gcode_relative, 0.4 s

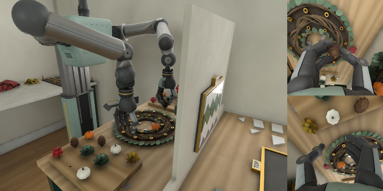R 522 -231 105, 1 0 -100, -94 34 -1, 57, tips 0 -37 145, 23 37 146, 0 37 147, -23 36 146. L 573 56 131, 0 -1 -100, 100 0 0, 29, tips 0 20 144, 23 -13 145, 0 -27 148, -23 -8 143. Base. Camera 893 -710 470, -49 80 -34, 85 52 0

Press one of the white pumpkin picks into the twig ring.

T1 G91 G1 X-14.9 Y-56.4 Z-15.3 A0.1 B0.0 C0.0 S56.8
T2 G91 G1 X2.5 Y-30.7 Z-12.1 A0.0 B0.0 C0.0 S13.7
